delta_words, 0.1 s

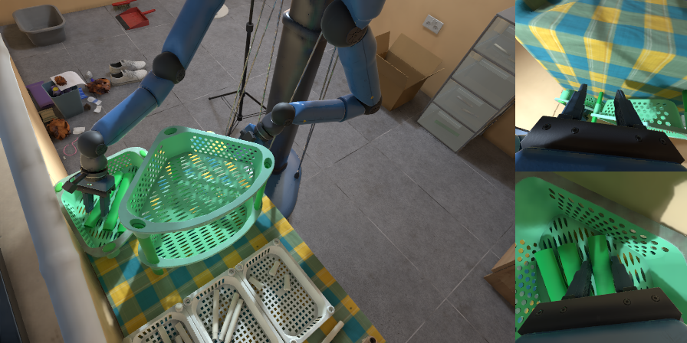R -382 896 455, -8 91 -41, -98 0 21, 38. L 28 839 652, -62 74 -25, 50 13 -86, 50. Base. Camera 922, 10 81 58, 99 -13 0

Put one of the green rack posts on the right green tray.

R right 0 close 3 L right 0 B500500500
